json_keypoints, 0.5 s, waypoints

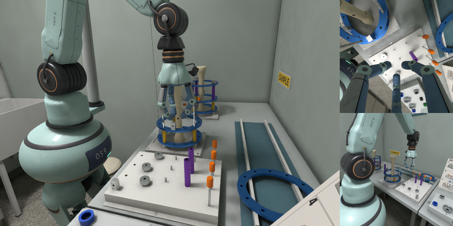R 416 -35 164, 0 -1 -100, 50 -87 1, 27, tips 0 -22 147, 19 11 146, -19 11 146. Base. Camera 560 -535 349, -29 90 -33, 96 29 -6
{"arm": {"points": [416.7, -33.0, 284.1, 404.4, -14.1, 163.9, 428.0, -55.1, 164.3], "thumb": [0.0, -21.6, 146.7], "index": [18.9, 10.9, 146.2], "middle": [-18.5, 11.2, 146.1]}, "base": [0.0, 0.0, 0.000]}

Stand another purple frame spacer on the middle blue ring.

{"arm": {"points": [470.5, -84.9, 222.6, 458.5, -64.5, 102.6, 482.4, -106.0, 102.7], "index": [18.7, 11.3, 146.3], "middle": [-18.5, 11.1, 146.1]}, "base": [0.0, 0.2, 0.000]}
